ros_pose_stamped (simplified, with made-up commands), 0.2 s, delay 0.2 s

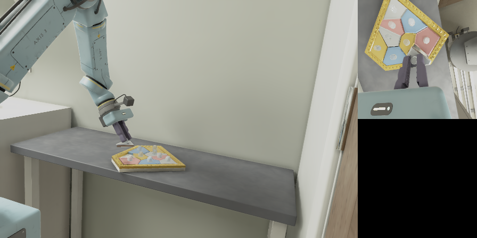R 490 -127 77, -4 -59 -81, -100 7 0, 14. Camera -265 -555 329, 93 31 -20, 34 -94 9
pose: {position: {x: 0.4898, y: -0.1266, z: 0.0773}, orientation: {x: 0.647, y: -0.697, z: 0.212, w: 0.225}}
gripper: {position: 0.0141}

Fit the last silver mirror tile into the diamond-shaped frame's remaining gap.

pose: {position: {x: 0.4898, y: -0.1350, z: 0.0660}, orientation: {x: 0.627, y: -0.715, z: 0.205, w: 0.232}}
gripper: {position: 0.0000}
